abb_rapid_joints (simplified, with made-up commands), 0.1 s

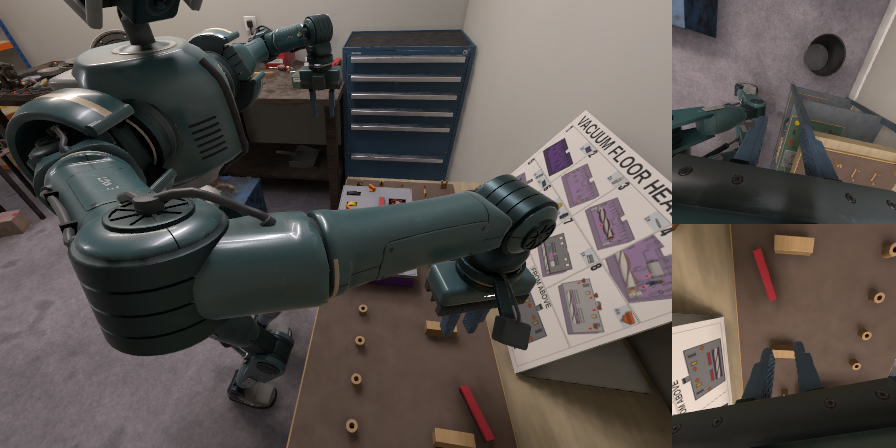R joints 102 40 -110 73 -77 81 -76, 559 -281 104, -1 0 -100, -96 -27 1, 24. L joints 118 96 -100 140 -79 103 -45, 260 346 165, 0 1 -100, 100 0 0, 40. Torso joints 354. Base. Camera 430 -528 507, -13 74 -66, 99 14 -4
T_ROB_R: MoveAbsJ [102.0,40.2,-110.0,73.2,-77.2,81.4,-75.6], v10, fine, tool0;
T_ROB_R: g_MoveTo 24.2;
T_ROB_L: MoveAbsJ [117.6,95.5,-100.2,139.6,-78.6,103.4,-44.7], v10, fine, tool0;
T_ROB_L: g_MoveTo 39.9;
Set_torso [354.0];
Set_base [0.0,0.0,0.0];

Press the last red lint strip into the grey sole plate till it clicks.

T_ROB_R: MoveAbsJ [101.3,40.9,-111.7,64.5,-76.2,81.4,-87.9], v400, fine, tool0;
T_ROB_L: MoveAbsJ [117.7,95.4,-100.2,139.5,-78.5,103.5,-44.6], v10, fine, tool0;
Set_base [-0.1,0.1,0.0];
